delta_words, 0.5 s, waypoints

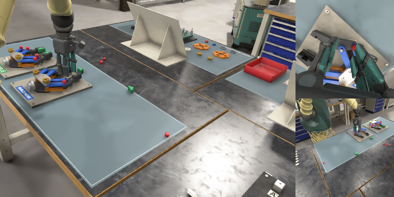R -306 541 1029, 0 100 0, -38 0 -93, 38. Base. Camera 648, 5 54 84, 100 -9 0

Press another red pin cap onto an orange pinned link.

R right 58 up 1 away 172 tipaway 0
